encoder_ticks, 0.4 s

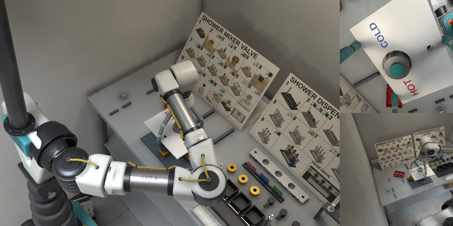R joints 101 55 -81 128 99 -98 -43, 496 -191 126, 4 0 -100, -45 89 -2, 163, tips 0 -84 202, 89 50 196, -69 35 202. Torso joints 287. Camera -202 -833 1417, 43 44 -79, 75 -66 4
3200,2669,1123,3505,3174,931,1561,163,0,-84,202,89,50,196,-69,35,202,287

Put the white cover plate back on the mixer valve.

3193,2672,1111,3511,3161,943,1556,148,0,-79,202,72,41,203,-59,35,204,287
